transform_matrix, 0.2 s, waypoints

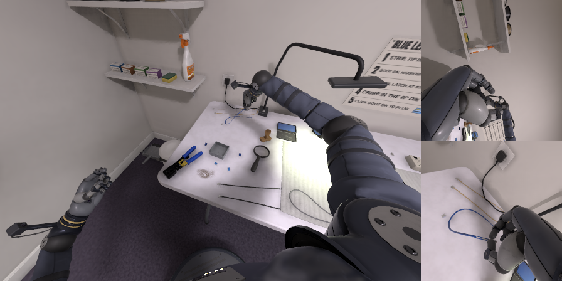R 672 -425 907, 0 0 -100, 93 -37 0, 0, tips 18 37 106, 19 52 108, 6 44 65, -10 42 57, -22 41 52. L 447 211 942, -7 -82 57, -100 9 0, 16, tips 15 -25 125, 16 -69 126, 6 -43 74, -10 -40 66, -22 -39 59. Base. Head -20 46. Camera 126 -28 1329, 66 -24 -72, -34 -94 0
right matrix: 0.369 0.930 0.000 0.672 0.930 -0.369 -0.001 -0.425 -0.001 0.000 -1.000 0.907; gripper: 0.000; thumb: 0.018 0.037 0.106; index: 0.019 0.052 0.108; middle: 0.006 0.044 0.065; ring: -0.010 0.042 0.057; little: -0.022 0.041 0.052
left matrix: 0.051 -0.996 -0.074 0.447 0.572 0.089 -0.816 0.211 0.819 -0.001 0.574 0.942; gripper: 0.016; thumb: 0.015 -0.025 0.125; index: 0.016 -0.069 0.126; middle: 0.006 -0.043 0.074; ring: -0.010 -0.040 0.066; little: -0.022 -0.039 0.059
base: 0.000 0.000 0.000
head: -0.351 0.798

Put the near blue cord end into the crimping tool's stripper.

right matrix: 0.213 0.977 -0.006 0.669 0.977 -0.213 0.000 -0.396 -0.001 -0.005 -1.000 0.987; thumb: 0.018 0.041 0.104; index: 0.020 0.049 0.106; ring: -0.011 0.043 0.057; little: -0.021 0.040 0.052
left matrix: 0.051 -0.996 -0.073 0.446 0.571 0.089 -0.816 0.211 0.819 -0.001 0.574 0.943; ring: -0.010 -0.040 0.065; little: -0.021 -0.039 0.058
head: -0.349 0.798
